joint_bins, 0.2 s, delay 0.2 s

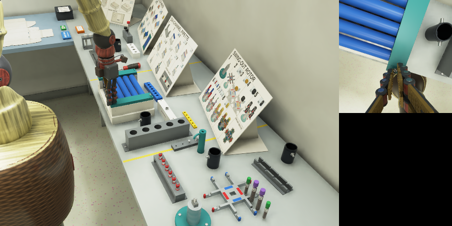R joints -39 15 43 99 0 23 -163, 401 296 124, 0 0 -100, 37 -93 0, 9. Torso joints 338. Base. Camera 205 -851 886, 31 75 -59, 93 -36 3

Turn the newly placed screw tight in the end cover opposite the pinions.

128 128 128 128 128 128 128 13 128 128 128 128
